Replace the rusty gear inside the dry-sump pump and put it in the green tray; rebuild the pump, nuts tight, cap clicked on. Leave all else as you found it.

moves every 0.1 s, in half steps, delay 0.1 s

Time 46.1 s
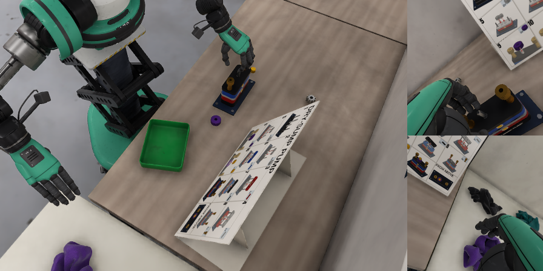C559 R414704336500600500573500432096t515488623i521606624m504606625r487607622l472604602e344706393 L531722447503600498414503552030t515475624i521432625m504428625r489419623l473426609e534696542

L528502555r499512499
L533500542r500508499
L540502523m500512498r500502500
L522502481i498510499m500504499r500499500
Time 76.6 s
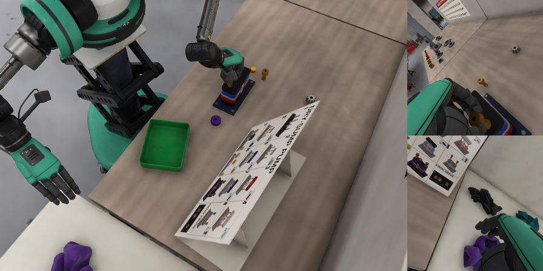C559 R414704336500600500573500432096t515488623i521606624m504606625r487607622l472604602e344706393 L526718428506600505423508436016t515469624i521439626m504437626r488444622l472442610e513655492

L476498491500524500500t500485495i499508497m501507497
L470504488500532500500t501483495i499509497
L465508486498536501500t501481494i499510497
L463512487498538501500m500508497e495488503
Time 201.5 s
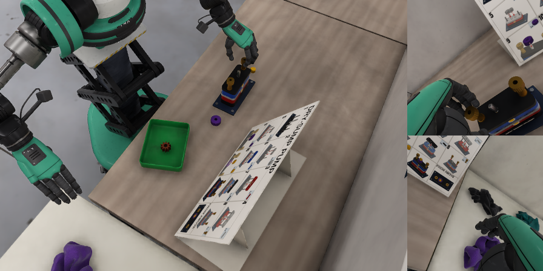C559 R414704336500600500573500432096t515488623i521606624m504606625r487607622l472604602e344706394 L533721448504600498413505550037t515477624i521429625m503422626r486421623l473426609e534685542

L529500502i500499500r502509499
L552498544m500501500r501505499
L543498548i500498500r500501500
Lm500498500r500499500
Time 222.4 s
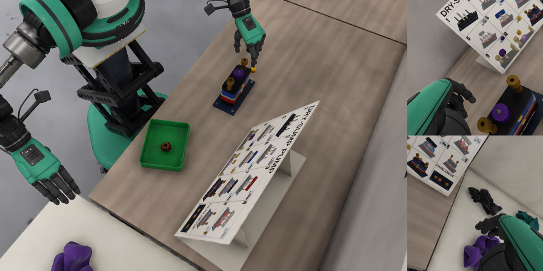C559 R414704336500600500573500432096t515488623i521606624m504606625r487607622l472604602e344706394 L541718453503600495439506579040t515492624i515416625m506456574r490460566l478461560e529687559

L545564567503468501500t500494500i500505500
L538578557503466501500t500497500i500503500
L529584542502468499500t500498500
L517586527502470499500t500501500i500501500
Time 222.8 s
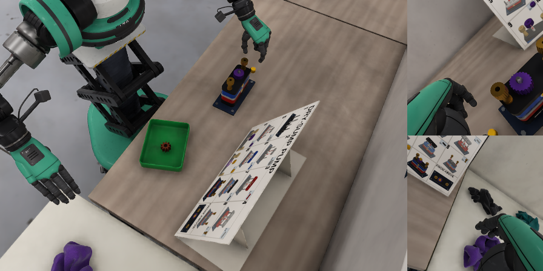C559 R414704336500600500573500432096t515488623i521606624m504606625r487607622l472604602e344706394 L550733465503600497423504563032t515486625i515422625m506456574r490460566l478461560e525690568

L510576515502474499500t500495499i500506499m500500499r500500499l501500499
L504560509501480502500t500498500i500501500m500501500r500501500l501500500e504508494
L502536504500488500500t500495500i500505500m500500499r500501500e504502494
L500514500500494500500t500501500i500498500m500500501r500500501
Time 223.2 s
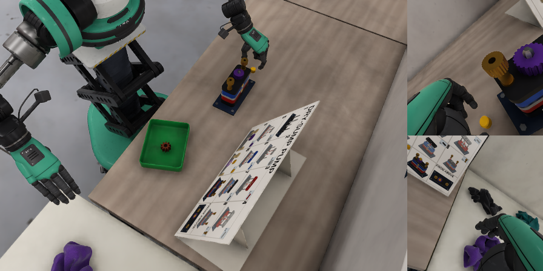C559 R414704336500600500573500432096t515488623i521606624m504606625r487607622l472604602e344706394 L551745467503600498414503551027t515483624i515425625m506457574r490460566l479461559e525692567

Lt500501500
hold
hold
L503510501t500497500i500502500
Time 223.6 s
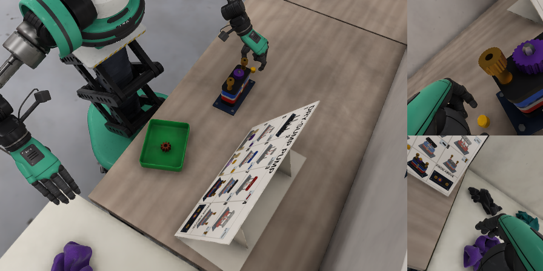C559 R414704336500600500573500432096t515488623i521606624m504606625r487607622l472604602e344706394 L551746467503600498414503551029t515483624i515423625m506456575r490460566l479461560e526692567

L505520502502502499500t500495500i500504500m500500499
L504524503t500495500
L501518502t500495500i500504500
L500512500t500496500i500504500
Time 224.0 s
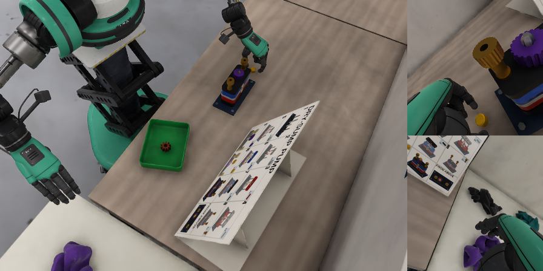C559 R414704336500600500573500432096t515488623i521606624m504606625r487607622l472604602e344706394 L552750467503600499414503551022t515479624i515427625m506456574r490460566l479461560e526693566

Lt500496500
L500502500t500496500i500503500
Lt500496500i500503500
Lt500496500i500503500
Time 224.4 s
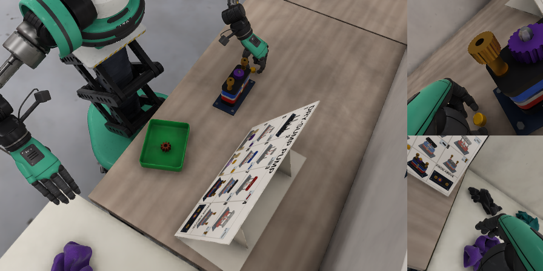C559 R414704336500600500573500432096t515488623i521606624m504606625r487607622l472604602e344706394 L552751467503600499414503551016t515474624i516431625m506457574r490460566l479461560e526693566

Lt500496500i500503500
Lt500496500i500503500
Lt500496500i500503500
Lt500496500i500503500
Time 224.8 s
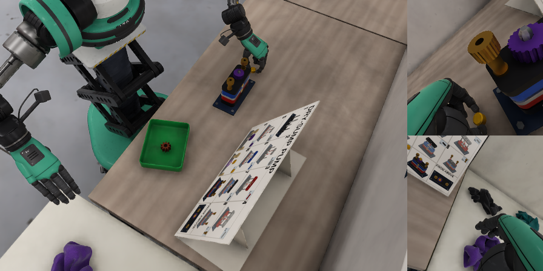C559 R414704336500600500573500432096t515488623i521606624m504606625r487607622l472604602e344706394 L552751467503600499414503551009t515470624i516434625m506457574r490460566l479461560e526693566

Lt500496500i500504500
Lt500498500i500502500
Lt500496499i500503499r500500499
Lt501491497i501508498m500500497r500500497l500500498
Lt501488496i501511497l500500497
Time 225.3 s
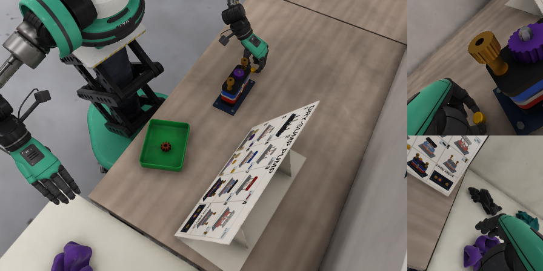C559 R414704336500600500573500432096t515488623i521606624m504606625r487607622l472604602e344706394 L552751467503600499414503551007t515468625i516436625m506456574r490460566l479461560e526693566

Lm500500497r500500497l501500497
Lt500489497i501512497m500500497r500500497l501500497
Lm500500497r500500497
Lm500500497r500500497l500500498
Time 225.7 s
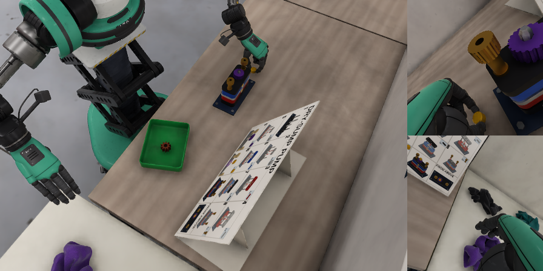C559 R414704336500600500573500432096t515488623i521606624m504606625r487607622l472604602e344706394 L552751467503600499414503551006t515467624i515436625m506456570r490460562l479461556e526693566

L500496500m500500497r500500497l500500498
L500482500
L499460498t501488496i502511496m500500497r500499497l500499498
L498432496
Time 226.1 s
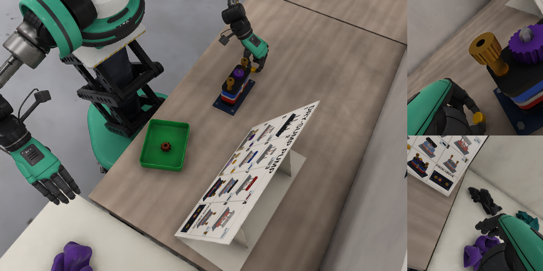C559 R414704336500600500573500432096t515488623i521606624m504606625r487607622l472604602e344706394 L552749467503600499414503551006t515467624i515437625m507456567r491460559l479461554e526692566

L494412492m500500497l500499498
L487400482
L479400470m500499498r499499499l500499499
L473402457e524476449
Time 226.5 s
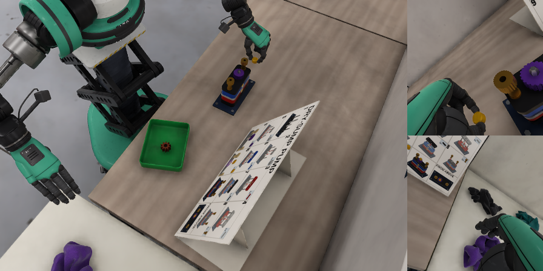C559 R414704336500600500573500432096t515488623i521606624m504606625r487607622l472604602e344706394 L550731465503600499414503551006t515467624i515436625m507456563r491459557l479460552e528689563

L467408449e526472439
L459416442502500499500t501489497r500498499l500499500
L455430437
L456458439
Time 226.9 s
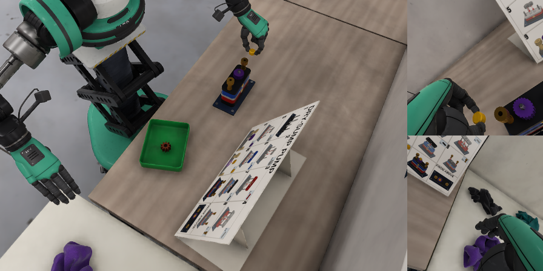C559 R414704336500600500573500432096t515488623i521606624m504606625r487607622l472604602e344706394 L543713455503600499414503551006t515467624i515437625m507455563r490458556l478458551e533684549

L463488445
L471528458
L479554470
L487558486
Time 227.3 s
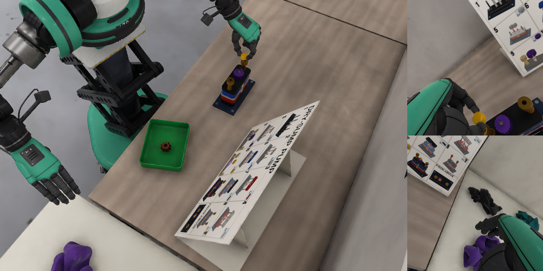C559 R414704336500600500573500432096t515488623i521606624m504606625r487607622l472604602e344706394 L535713444503600500414503551006t515467624i515437625m507455563r490457556l478458551e534685538

L493546494e500510500
L498526501
hold
L500500500
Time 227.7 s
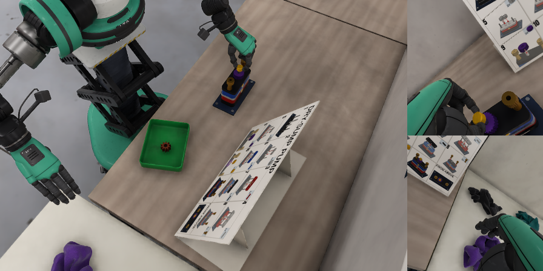C559 R414704336500600500573500432096t515488623i521606624m504606625r487607622l472604602e344706394 L534721443503600500414503551006t515467624i515437625m507455563r490457556l478458551e534686538

hold
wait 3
L498502501498498501500
L498506501
L499510503
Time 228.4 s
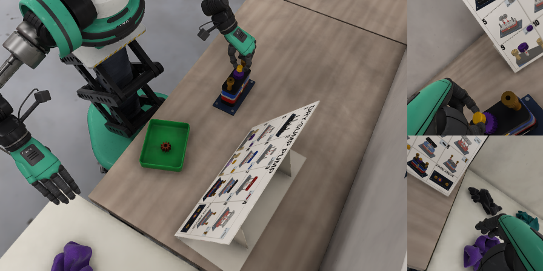C559 R414704336500600500573500432096t515488623i521606624m504606625r487607622l472604602e344706394 L534722443503600499414503551006t515467624i515437625m507455563r490457556l478458551e534687539

L499512503
L500512500
L500512500
L500510500
